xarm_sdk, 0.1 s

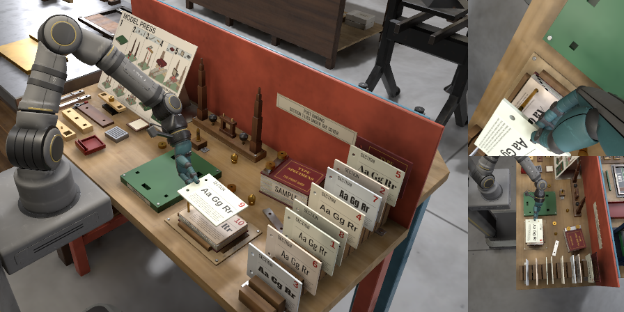R 350 -228 987, -17 -98 -10, -1 10 -99, 0, tips 14 35 104, 18 45 105, 6 45 105. Base. Camera -235 -948 1765, 56 57 -60, 72 -69 3
arm.set_servo_cartesian([349.5, -228.4, 986.8, -95.8, -1.5, 170.3])
arm.set_gripper_position(0)
arm.move_thumb(14.1, 34.6, 104.3)
arm.move_index(18.1, 45.2, 105.1)
arm.move_middle(6.5, 45.4, 105.1)
base.move(0.0, 0.0, 0.0)

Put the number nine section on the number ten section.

arm.set_servo_cartesian([350.2, -228.3, 980.4, -96.1, -0.7, 170.4])
arm.move_thumb(18.2, 66.9, 85.2)
arm.move_index(15.9, 22.9, 92.9)
arm.move_middle(4.0, 32.3, 97.7)
